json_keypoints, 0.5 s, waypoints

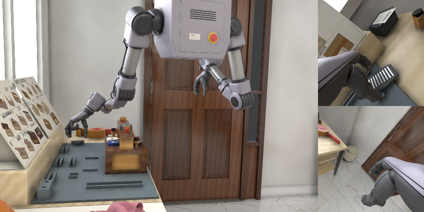R 380 -300 293, 0 0 -100, 100 0 0, 61, tips 15 9 124, 24 85 125, 5 84 125, -11 40 66, -27 38 59. L 544 384 58, -16 7 -99, -48 -87 1, 72, tips 15 -3 125, 24 -89 126, 5 -91 126, -11 -40 66, -27 -38 60. Base. Camera -1231 726 438, 90 -42 -12, -42 -91 2
{"right": {"points": [380.9, -299.9, 413.4, 340.1, -299.8, 293.6, 420.8, -299.6, 293.3], "thumb": [14.7, 8.8, 123.9], "index": [23.9, 84.7, 125.1], "middle": [5.0, 84.4, 125.0], "ring": [-11.3, 40.4, 66.1], "little": [-27.1, 37.9, 59.3]}, "left": {"points": [562.4, 375.1, 176.3, 521.3, 343.4, 58.7, 566.0, 424.2, 57.5], "thumb": [14.7, -2.5, 124.7], "index": [24.4, -89.3, 125.8], "middle": [5.0, -90.6, 125.6], "ring": [-11.3, -39.6, 65.6], "little": [-27.0, -37.5, 59.6]}, "base": [0.0, 0.0, 0.000]}

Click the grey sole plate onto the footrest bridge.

{"right": {"points": [380.8, -300.0, 413.6, 340.0, -299.9, 293.8, 420.7, -299.8, 293.5], "thumb": [14.7, 9.1, 123.9], "index": [24.1, 84.5, 125.1], "middle": [5.0, 85.1, 125.0], "ring": [-11.4, 40.4, 65.9], "little": [-27.3, 37.8, 58.7]}, "left": {"points": [562.1, 377.9, 152.4, 524.0, 350.6, 35.1, 562.0, 419.6, 33.1], "thumb": [14.8, -8.1, 124.7], "index": [24.1, -81.3, 125.4], "middle": [5.0, -81.0, 125.6], "ring": [-11.5, -40.3, 65.1]}}
